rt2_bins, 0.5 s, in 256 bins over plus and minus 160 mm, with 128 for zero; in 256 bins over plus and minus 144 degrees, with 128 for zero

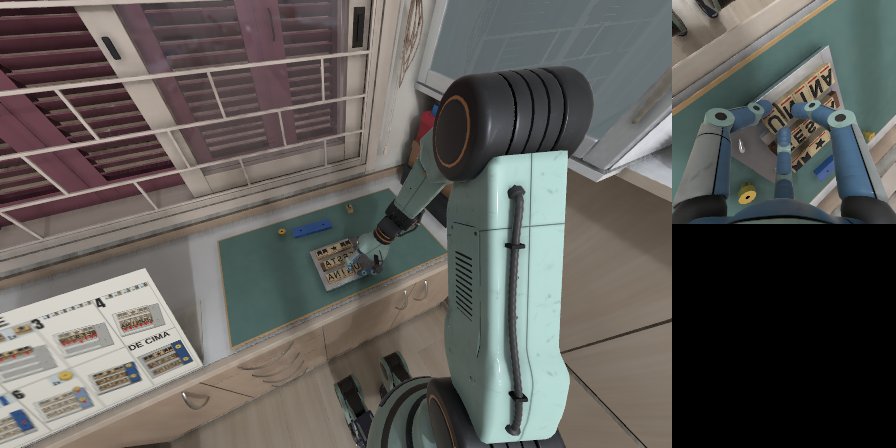R 365 -24 53, 8 47 -88, 84 44 31, 29, tips 0 -24 147, 16 9 145, -21 12 147. Base. Camera 49 179 685, 60 -26 -75, -40 -92 0

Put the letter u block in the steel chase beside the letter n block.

0 130 133 125 128 131 128 231 128 128 128 128 128 128 128 128 128 128 128 128
